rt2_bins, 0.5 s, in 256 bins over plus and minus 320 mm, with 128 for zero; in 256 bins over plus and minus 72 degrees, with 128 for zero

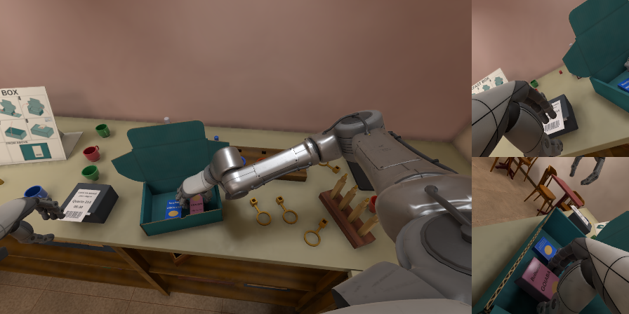R 556 -53 25, 15 1 -99, 21 98 4, 51, tips 13 17 134, 25 85 136, 7 84 135, -12 85 131. L 530 304 169, 15 -13 -98, -95 25 -18, 36, tips 14 -25 134, 25 -76 135, 6 -77 135, -12 -77 131. Base. Head -22 46. Camera 130 -29 675, 64 -26 -72, -37 -93 0

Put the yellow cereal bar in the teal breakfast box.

0 127 128 146 128 128 128 125 128 128 128 128 128 128 128 128 128 128 128 128 128 128 128 128 128 128 167 128 128 128 128 128 128 128 128 128 128 128 128 128 128 128 128 128
